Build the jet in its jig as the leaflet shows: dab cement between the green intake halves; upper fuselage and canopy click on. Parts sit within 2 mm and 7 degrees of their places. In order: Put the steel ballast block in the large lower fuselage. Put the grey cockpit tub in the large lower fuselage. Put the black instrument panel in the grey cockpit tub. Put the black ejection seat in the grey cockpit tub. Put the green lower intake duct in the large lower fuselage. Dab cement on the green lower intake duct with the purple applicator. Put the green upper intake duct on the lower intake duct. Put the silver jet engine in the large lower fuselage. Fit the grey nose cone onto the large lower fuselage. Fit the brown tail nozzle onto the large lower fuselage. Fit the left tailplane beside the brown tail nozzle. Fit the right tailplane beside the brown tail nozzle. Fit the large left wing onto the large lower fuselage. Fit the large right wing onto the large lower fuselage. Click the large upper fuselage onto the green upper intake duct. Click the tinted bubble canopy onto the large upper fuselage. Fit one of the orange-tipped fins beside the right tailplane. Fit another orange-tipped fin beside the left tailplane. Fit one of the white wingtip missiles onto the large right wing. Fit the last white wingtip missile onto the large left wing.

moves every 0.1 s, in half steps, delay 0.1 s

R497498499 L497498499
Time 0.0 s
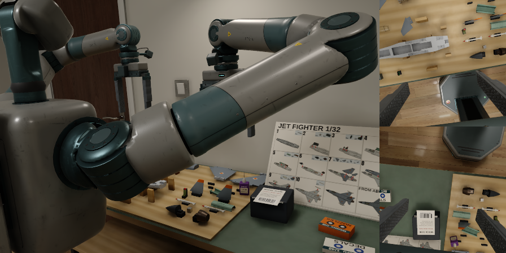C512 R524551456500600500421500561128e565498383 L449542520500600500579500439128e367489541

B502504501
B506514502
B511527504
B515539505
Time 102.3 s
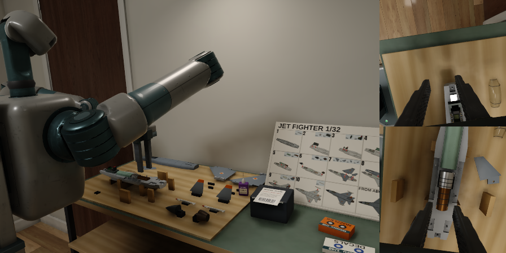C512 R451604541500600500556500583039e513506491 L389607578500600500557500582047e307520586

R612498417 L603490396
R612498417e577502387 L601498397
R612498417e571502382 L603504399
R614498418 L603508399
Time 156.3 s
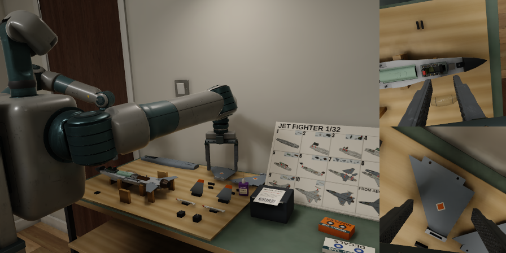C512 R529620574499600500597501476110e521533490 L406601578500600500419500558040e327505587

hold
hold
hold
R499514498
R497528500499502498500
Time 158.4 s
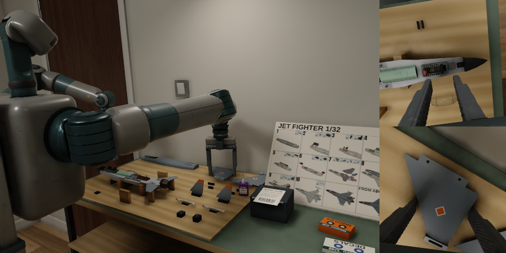C512 R529627574500600500597500475098e520536491 L406601578500600500419500558040e327505587

R499498496500500500497
hold
R499496496 L497498500
R500486497500500500497 L486498508
R497474495 L473498517
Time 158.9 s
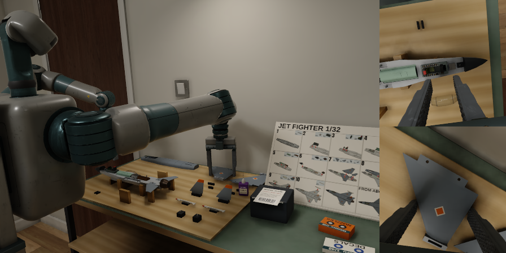C512 R529627574500600500597500475095e520536491 L406601578500600500419500558040e327505587

R482462488 L463498524
R461456479 L461498525
R432458465 L471498518
R406464453e517446471
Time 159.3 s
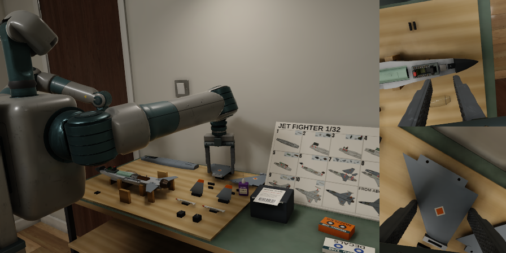C512 R527622572500600500597499475095e522532490 L401601581500600500419500558040e321507586

R388468444
R382470439
R378472437
R375472436
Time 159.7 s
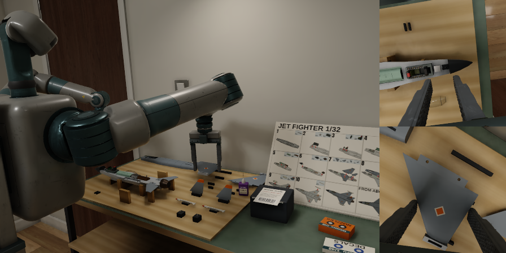C512 R510616564501600500597499475095e525522484 L399601583500600500419500558040e318507586

R375472436
R375470436
R373472437e481460508
R374474439e474460516
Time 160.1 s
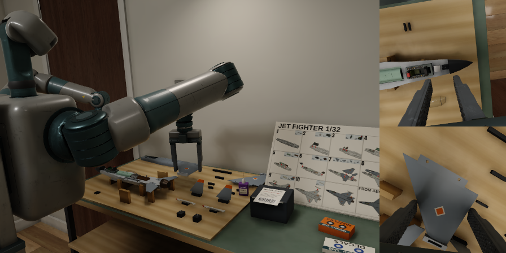C512 R489612554501600500597499475095e524515482 L399601583500600500419500558040e318507586

R373480437e469462522
R373484437
R373488437
R373490437
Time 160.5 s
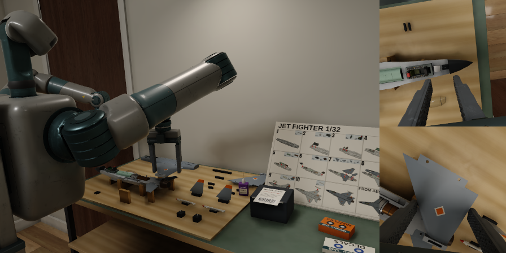C512 R468608544501600500597499475095e519507485 L399601583500600500419500558040e319507586

R375490436
R378490437
R388494441e439480545
R403504448
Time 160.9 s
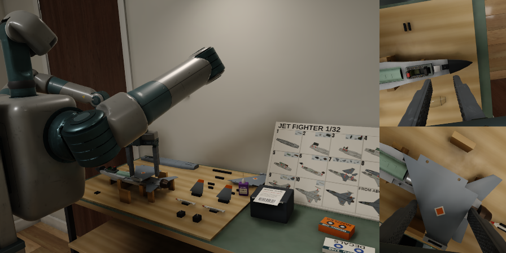C512 R447607534501600500597499475095e511503492 L399601583500600500419500558040e319507586

R429522462501502502500
R456534475
R478532486
R493518493498500501500
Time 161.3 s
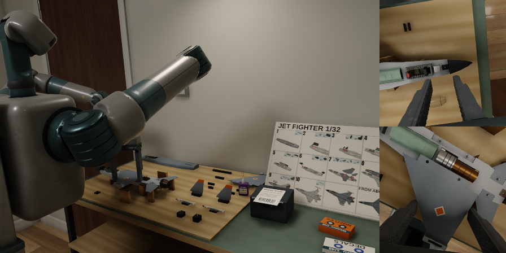C512 R433609527501600500597499474095e502502499 L399601583500600500419500558040e319507586

hold
hold
hold
R502502496
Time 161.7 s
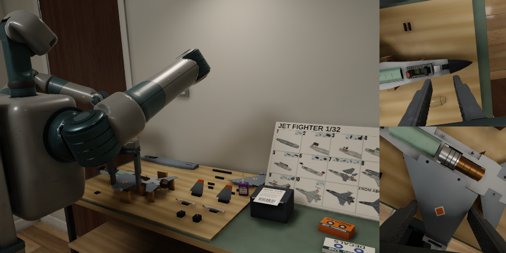C512 R432612526501600500597499474095e501504500 L399601583500600500419500558040e319507586

R504506495501498502500
R504508495
hold
R500504497
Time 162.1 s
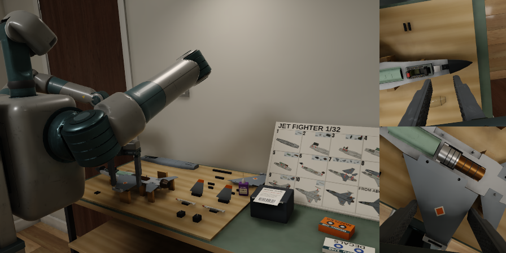C512 R432613526500600500597500475095e502504500 L399601583500600500419500558040e319507586

R499504498
R499506498
R500506497
R500506497
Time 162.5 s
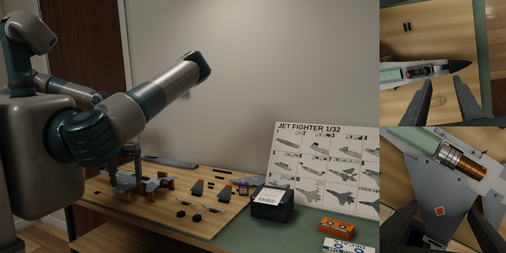C512 R432614526500600500597500475095e502505500 L399601583500600500419500558040e319507586

R499506496
R500506497
R500506497
R500504497
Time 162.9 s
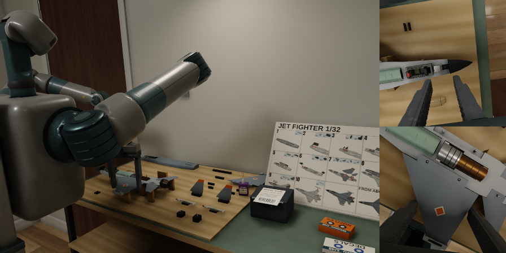C512 R432615526500600500597500475095e502506501 L399601583500600500419500558040e319507586

R500504497
hold
hold
hold
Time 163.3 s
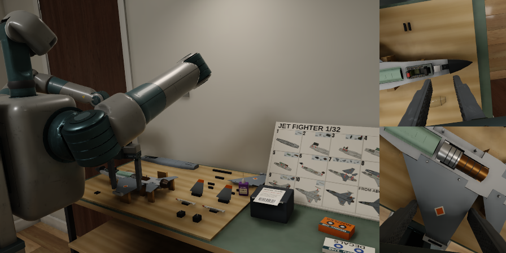C512 R432616526500600500597500475095e502507501 L399601583500600500419500558040e319507586

R500500497500500500511
hold
hold
hold
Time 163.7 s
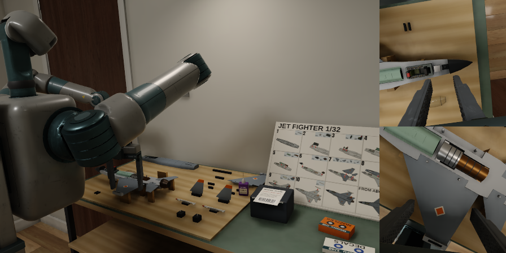C512 R432616526500600500597500475106e502507501 L399601583500600500419500558040e319507586

R499496498
R499490498
R500482497
R503472498
R503464498
R502472499502500499500
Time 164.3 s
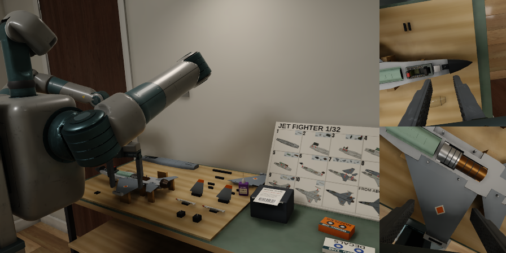C512 R432614526500600500597500475106e502506500 L399601583500600500419500558040e319507586

R500484497
R500494497
hold
hold
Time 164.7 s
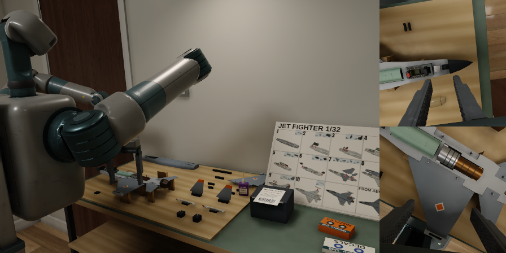C512 R432611526501600500597500475106e502503499 L399601583500600500419500558040e319507586

R527492503500486500500
R557486509500470500500
R594480515500452500500e568502443
R616480519500438500500e580506429
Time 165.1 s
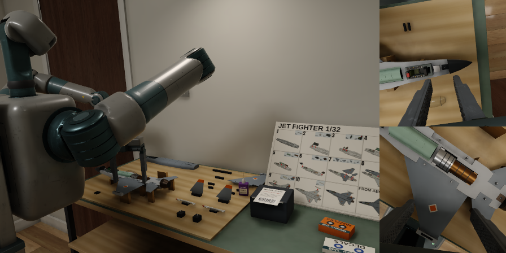C512 R438609527501600500599500485106e505503497 L399601583500600500419500558040e319507586

R631486523500430500500
R636492524500428500500 L500498497
R638496523500426500500
R639498525500426500500
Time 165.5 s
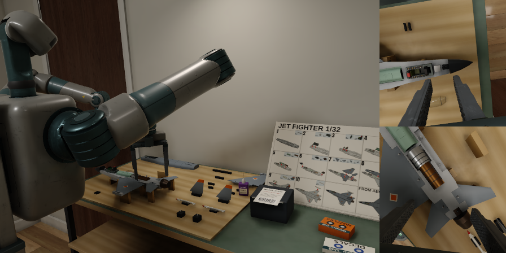C512 R460607532500600500597500525106e519505484 L399601583500600500419500558040e319507586

R639498525502424499500
R638500526502424499500e548530442
R639500525500424497500
R636502524500426497500
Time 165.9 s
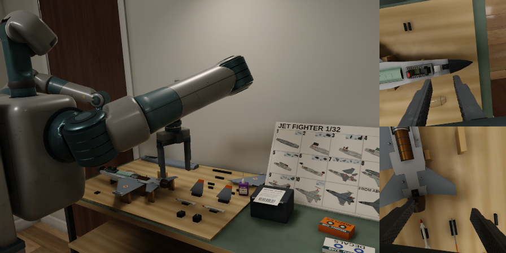C512 R483607536499600500577501564106e530511472 L400601583500600500419500558040e319507586

R636504524500426497500
R636506524502426499500
R636512524502426499500
R636520524502426499500
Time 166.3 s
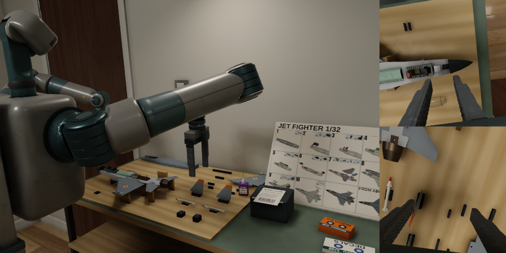C512 R506608541499600500543500590106e536517465 L400601583500600500419500558040e319507586

R635526525500426497500e507538500
R635530525500426497500
R634530524500426497500
R635530525502426499500
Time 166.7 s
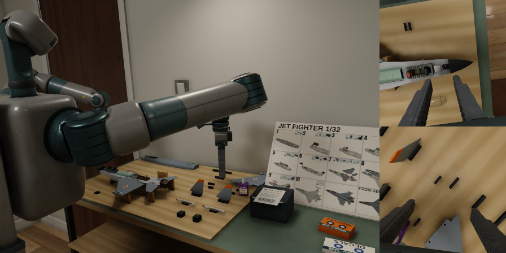C512 R529613546499600500501500600106e538523463 L400601583500600500419500558040e319507586

R634530524502426499500
R629528524500428497500
R614524523500436497500
R591520519500448497500
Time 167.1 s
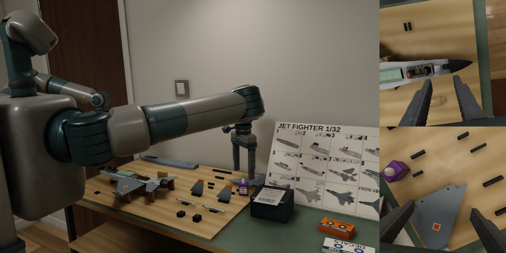C512 R552618550499600499460500592106e537532467 L400601583500600500419500558040e319507586

R557512512502468496500
R526504506502484496500
R508500501
R500498500502498499500
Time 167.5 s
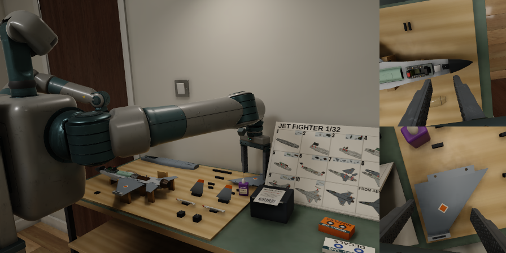C512 R562620552500600500444500583106e535537472 L400601583500600500419500558040e319507586

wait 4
R499496498
hold
R497496500
hold
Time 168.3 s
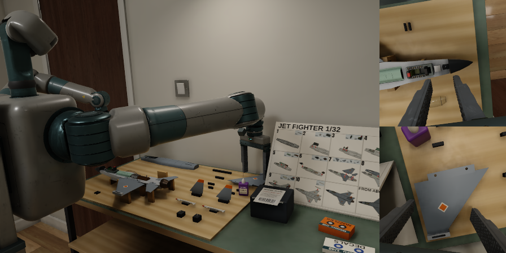C512 R562620552500600500443500582106e535537472 L400601583500600500419500558040e319507586

hold
hold
R502514496
R505528494500502500500
R505536494
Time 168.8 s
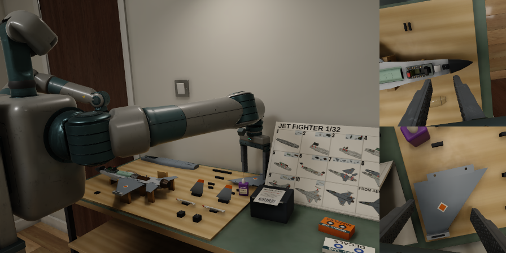C512 R562621552500600500443500582106e534537472 L400601583500600500419500558040e319507586

R504530495
R499518496
hold
R498500497
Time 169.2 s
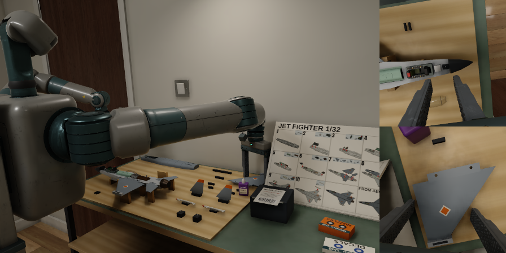C512 R563626552500600500444500583106e534540473 L400601583500600500419500558040e319507586

hold
hold
hold
R499498498500500500497
hold
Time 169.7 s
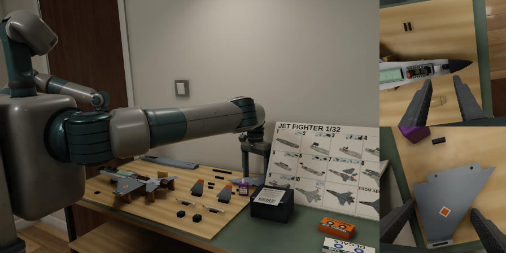C512 R562627552500600500444500583106e534540473 L400601583500600500419500558040e319507586

R499498498500500500497
R499498498500500500497
R498498497500500500497
R498498497500500500497
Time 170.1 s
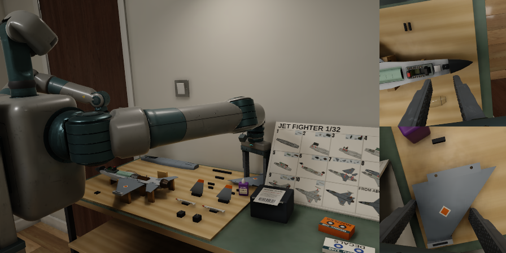C512 R563627552500600500444500583099e534540473 L400601583500600500419500558040e319507586

R498498497500500500497
R500498497500500500497
R499498498500500500497
hold
R499496498500500500497
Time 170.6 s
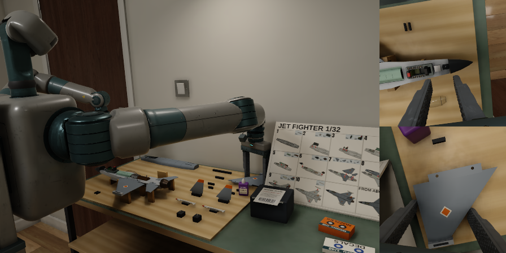C512 R563627552500600500444500583095e534541473 L400601583500600500419500558040e319507586

R498492497
R498486497
R496480498
R496476501
R494472502
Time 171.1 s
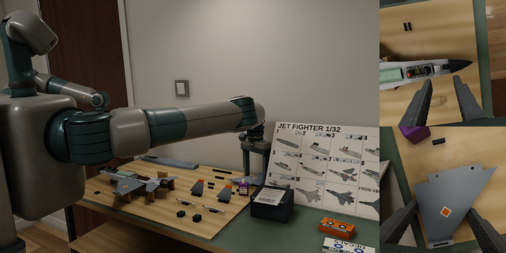C512 R562625552500600500444500583095e534540473 L400601583500600500419500558040e319507586

R490470502
R469474505
R445480505
R414482506e501474494
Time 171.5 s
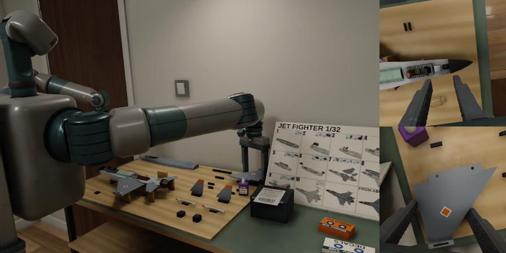C512 R561621553500600500444500583095e534537472 L400601583500600500419500558040e319507586

R392480510
R376480511
R372480512
R369480511
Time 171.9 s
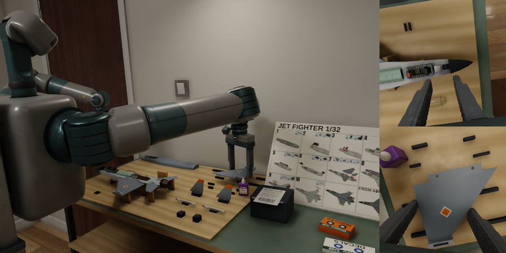C512 R544618554500600500444500583095e535532471 L400601583500600500419500558040e319507586

R369480511
R369478511
R369480511e473476538
R372478512
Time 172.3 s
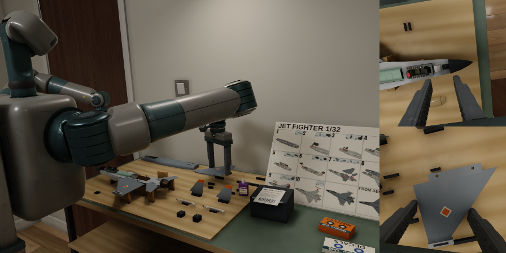C512 R522615557500600500444500583095e533528474 L400601583500600500419500558040e319507586

R369478511
R370480510
R369480511
R372480512
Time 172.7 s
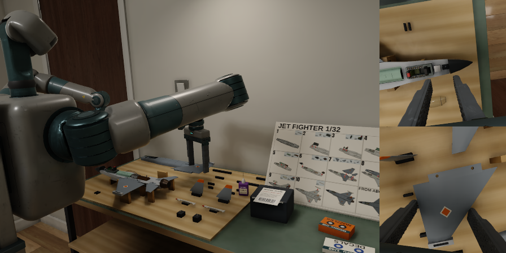C512 R500612559500600500444500583095e528524481 L399601583500600500419500558040e319507586

R372480512
R370480510e444482559
R373480511
R384486508
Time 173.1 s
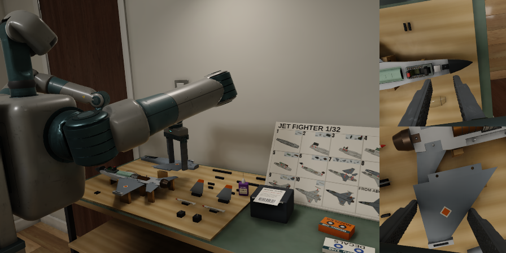C512 R478609562500600500444500583095e520521490 L399601583500600500419500558040e319507586

R403496507
R430516505
R455530502
R477528499
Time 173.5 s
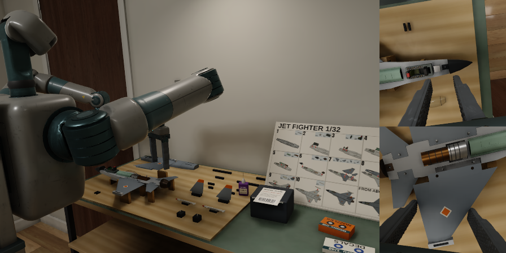C512 R461608563500600500444501583095e511519498 L399601583500600500419500558040e319507586

hold
R498504497
hold
hold
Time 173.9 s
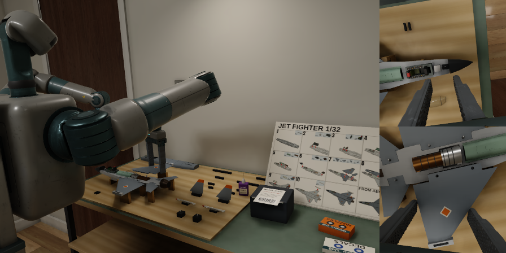C512 R458612563500600500444500583095e510521499 L400601583500600500419500558040e319507586

hold
hold
R502498496
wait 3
R502502496
R502506496500498500500
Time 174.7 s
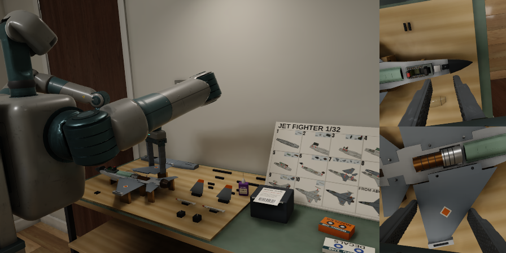C512 R458612563500600500444500583095e510521499 L399601583500600500419500558040e319507586

R501506494
R500504497
R500504497
R500504497
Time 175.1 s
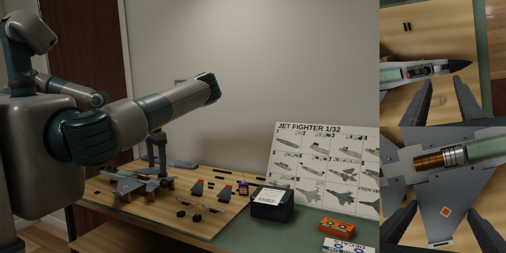C512 R458613563500600499443500582095e510522499 L399601583500600500419500558040e319507586

R500506497
R500504497
R500506497
R500504497
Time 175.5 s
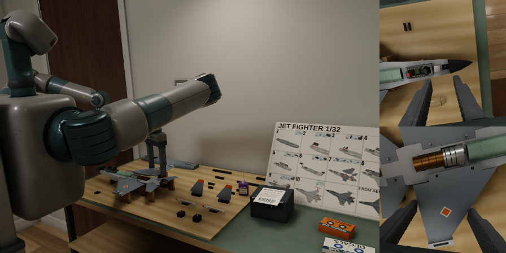C512 R458614563500600499443500582095e510523499 L399601583500600500419500558040e319507586

R500506497
R500506497
hold
R500504497
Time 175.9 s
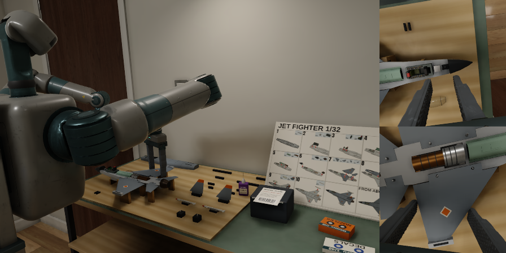C512 R458616563500600499443500582095e510524500 L399601583500600500419500558040e319507586

hold
hold
hold
R500498497501500502512 L500498497500500500539
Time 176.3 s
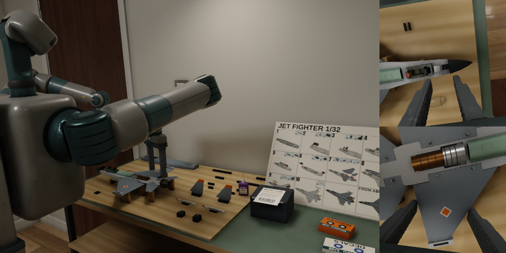C512 R458616563500600499443500582095e510524500 L399601583500600500419500558040e319507586

hold
hold
R500498497500500500500
L503498500502502499500
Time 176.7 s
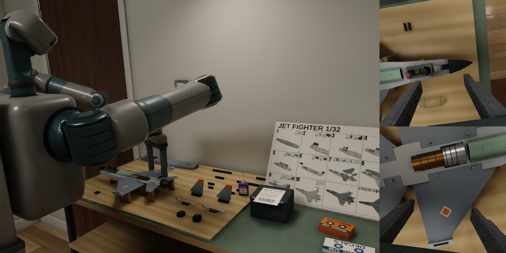C512 R458616563499600500443500582107e510524499 L399601583500600500419500558079e319507586

R499488496 L521504512502514499500
R499474496 L544510528500528500500
R507454493 L569518547500546500500e576512518
R520446486 L591522561500562500500e597518520
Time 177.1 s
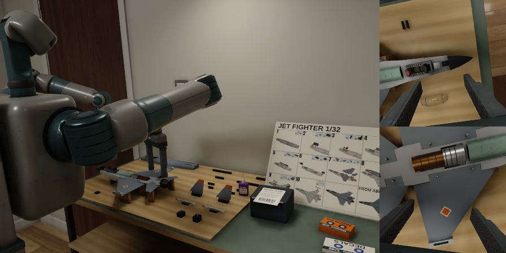C512 R458615563499600500443500582107e510523499 L402602585500600500423500563079e321508587

R541452471 L603526570502570499500e604526520
R563470454 L606526572502574499500e610536518
R586486438e564486431 L605528573502574499500e610542514
R602496426 L606528572502574499500
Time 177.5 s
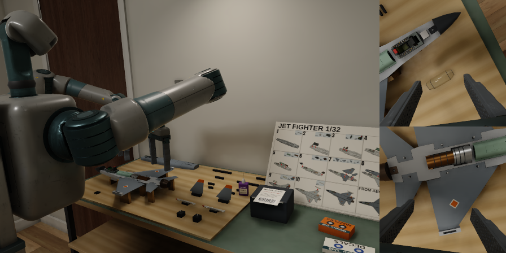C512 R464607559499600500443500582107e515519494 L418606596500600499452500588079e338511590

R610500420 L606528572502574499500
R612502417 L608528574503574498500
R614502418 L606528575503574498500
R612502419e561504399 L605528573502574499500
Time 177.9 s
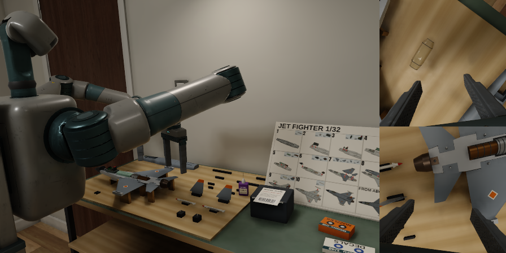C512 R482607547499600500443499582107e528518478 L436611609500600499493501600079e356519591

R605502424499500498500 L602526573502572499500
R596502428 L598526571502570499500
R580512439 L588524563503562498500
R564524453 L573520552503552498500
